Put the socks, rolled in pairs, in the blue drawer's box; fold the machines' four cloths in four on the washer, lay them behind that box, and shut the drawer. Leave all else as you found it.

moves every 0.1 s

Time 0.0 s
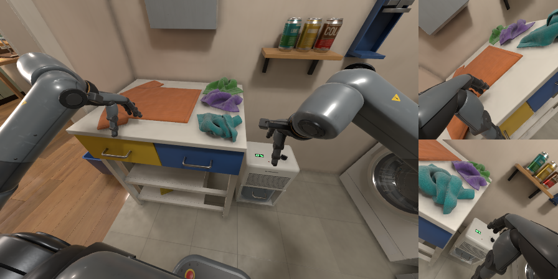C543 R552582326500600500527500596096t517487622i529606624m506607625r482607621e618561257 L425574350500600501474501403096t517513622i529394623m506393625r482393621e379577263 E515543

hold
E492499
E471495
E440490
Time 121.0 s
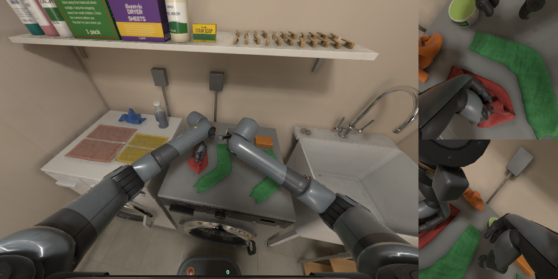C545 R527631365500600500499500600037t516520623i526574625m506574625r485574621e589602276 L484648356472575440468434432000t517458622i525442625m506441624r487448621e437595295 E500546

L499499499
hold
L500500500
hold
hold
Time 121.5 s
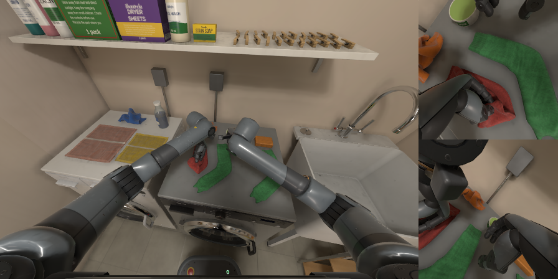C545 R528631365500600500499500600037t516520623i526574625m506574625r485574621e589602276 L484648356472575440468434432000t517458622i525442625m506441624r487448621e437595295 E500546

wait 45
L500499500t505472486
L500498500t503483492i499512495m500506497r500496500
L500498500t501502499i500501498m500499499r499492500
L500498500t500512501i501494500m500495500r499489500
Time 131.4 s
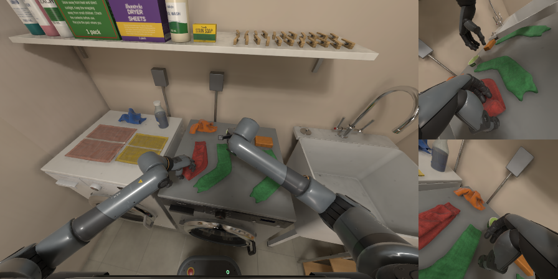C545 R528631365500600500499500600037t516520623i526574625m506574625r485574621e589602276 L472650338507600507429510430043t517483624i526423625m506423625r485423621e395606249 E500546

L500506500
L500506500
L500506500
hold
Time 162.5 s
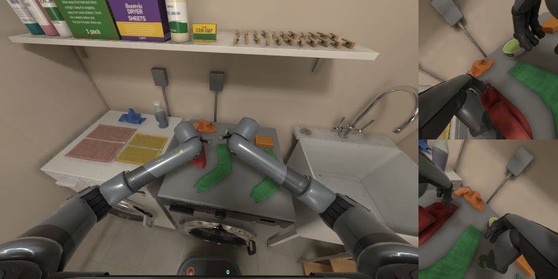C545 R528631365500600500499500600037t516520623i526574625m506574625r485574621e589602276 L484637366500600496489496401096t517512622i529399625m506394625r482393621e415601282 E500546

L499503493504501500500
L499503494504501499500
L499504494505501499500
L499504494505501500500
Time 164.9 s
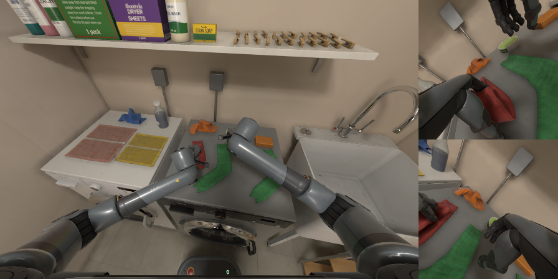C545 R528631365500600500499500600037t516520623i526574625m506574625r485574621e589602276 L483650357502599512487512402090t517506624i528401626m506398625r483400621e409608269 E500546

L499500495501500500500t500493501i500501500m500503500r500504500
L499500495t500502499i501495498r500501500
L499501495t500499499i500496498m500504500r500503500
L499500495i500496498
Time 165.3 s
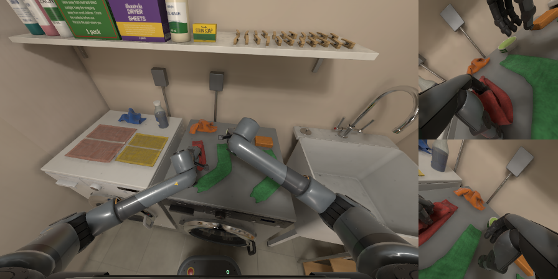C545 R528631365500600500499500600037t516520623i526574625m506574625r485574621e589602276 L483650355502599513487513402083t517503624i528405627m506401625r483403621e408608267 E500546

L499500496501500500500t500497500i500497498m500505500r500503500
L500500496i500497498
L500500495i500496498r500502500
Lt500498500i501492498
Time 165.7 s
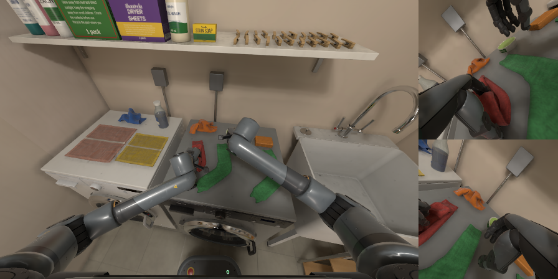C545 R528631365500600500499500600037t516520623i526574625m506574625r485574621e589602276 L482650353502599514487514402077t517500624i528406627m506406625r483406621e408609265 E500546

L500500499t500491501i501497499m500502500
Lt499500500i500497498m500501500
hold
Lt500505499i500501499
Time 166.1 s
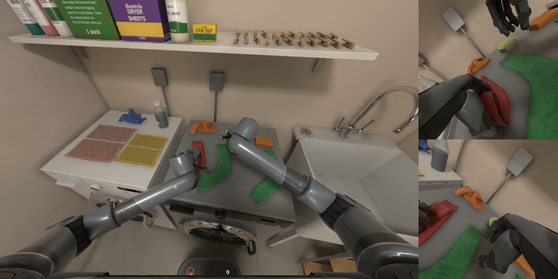C545 R528631365500600500499500600037t516520623i526574625m506574625r485574621e589602276 L482650353502599514487514402076t517498624i528403625m506407625r483406621e407609265 E500546

Li500503499
Lt500498500i500501500m500501500r500502500
Lt500488501i500505501m500505500r500505500
Lt500483500i500507501m500506499
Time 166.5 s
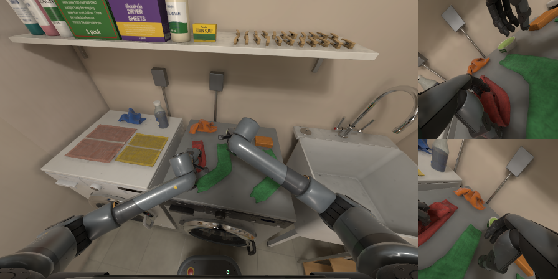C545 R528631365500600500499500600037t516520623i526574625m506574625r485574621e589602276 L482650353502599514487514402073t517497624i528405625m506408625r483408621e408609265 E500546

Lt500490500i500505501m500504500r500504500
Lt500497500i500503500m500503500r500504500
Lt500500499i500503499m500504500r501507500
Lt500502500i500502499
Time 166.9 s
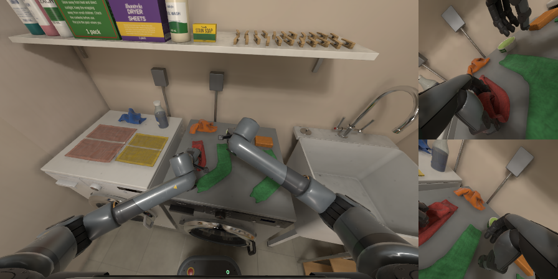C545 R528631365500600500499500600037t516520623i526574625m506574625r485574621e589602276 L482650353502599514487514402057t517487624i527412626m506414624r484414621e408609265 E500546

Lm500503500r500505500
Lt500501500i500501500m500503500r500504500
hold
Li500501500
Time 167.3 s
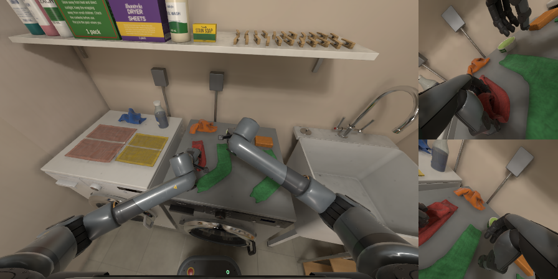C545 R528631365500600500499500600037t516520623i526574625m506574625r485574621e589602276 L482650353502599514487514402055t517488624i527414625m506418624r484420621e408609265 E500546

Lm500501500r500502500
hold
Lm500501500
L499499499503500499500t500502500m500499500r500499500
L499497499508501499500t500506500i500496500m500494500r499493501
L498496499511501499500t500512500i501493500m500488500r499486500
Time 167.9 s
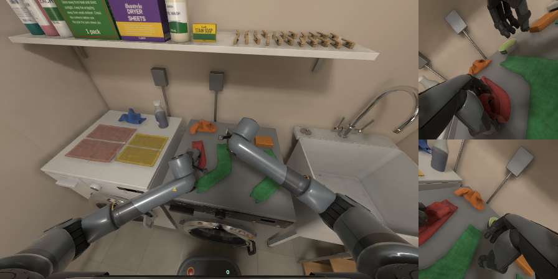C545 R528631365500600500499500600037t516520623i526574625m506574625r485574621e589602276 L482649353503598519486519403058t517490624i527413625m506417624r484420621e407609263 E500546

L498496498512501498500t500512500i501492500m500488500r499485500
L498496498512501498500
L498496499512501498500
L498498499511501498500t500496500i500504500m500505500r500504500
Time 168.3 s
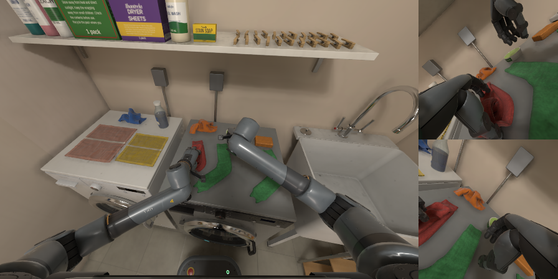C545 R528631365500600500499500600037t516520623i526574625m506574625r485574621e589602276 L482647353506593537486537408079t517501624i528405625m506405624r483405621e405611256 E500546

L497499497508501499500i499509500r501507500e496501488
L497500496507501499500i500504500r500504500
L497500496506501498500t500496500i500504500m500505500r500504500
L497501496506501499500t500496500i500503500r500504500
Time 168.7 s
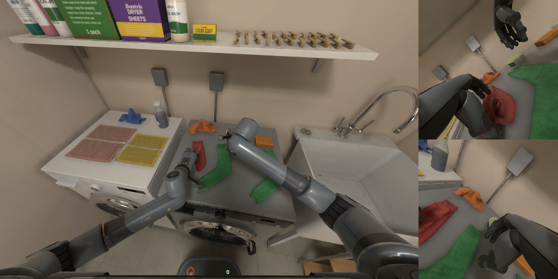C545 R528631365500600500499500600037t516520623i526574625m506574625r485574621e589602276 L480647352508588547485547413068t517496624i527412625m506411624r484411621e404612251 E500546

L496500496506501499500t500496500
L497501497503501499500t500496500i500504500m500505500r500505500
L499502499497501501500t500496500i500504500m500505500r500505500
L500504501492500502500t500496500i500504500m500505500r500505500
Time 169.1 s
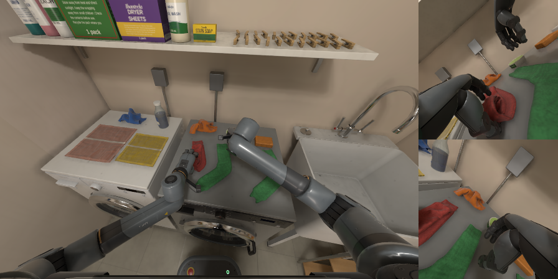C545 R528631365500600500499500600037t516520623i526574625m506574625r485574621e589602276 L479647351509586549484550415058t517492624i527416625m506417624r484417621e403612248 E500546

L500504501490500502500t500496500i500504500m500503500
L500504501490500502500t500496500
L501505501490500502500t500495500i500503500m500502500r500506500e497493516
L501505501490500502500t500489499i499507499m500504499r501506500
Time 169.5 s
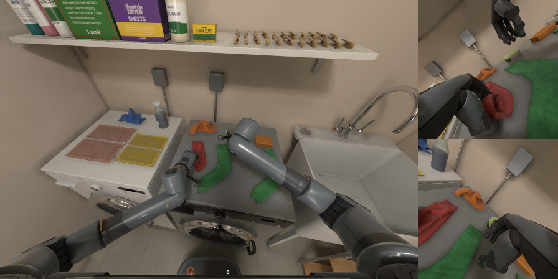C545 R528631365500600500499500600037t516520623i526574625m506574625r485574621e589602276 L479649351507593536483537408049t516486624i527420625m506420624r485421621e402609255 E500546

L500505502491500501500t501486498i499509499m500506499r501506500
L500504502493500501500t501491499r500505500
Lm500505501r501506500
Lt500501500r501506500
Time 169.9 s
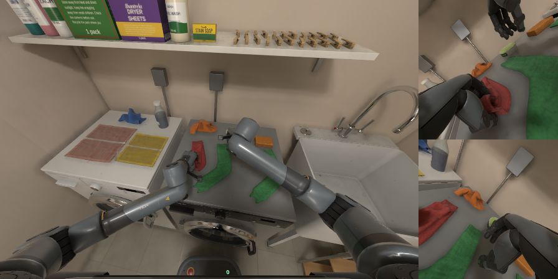C545 R528631365500600500499500600037t516520623i526574625m506574625r485574621e589602276 L479651351505596526482527405031t517475622i526429624m506426624r485428621e402608258 E500546

Lm500503500r500505500
Lt500502501m500503500r500504500
Lm500502500
Lt500502500
Lt500501500m500501500r500502500
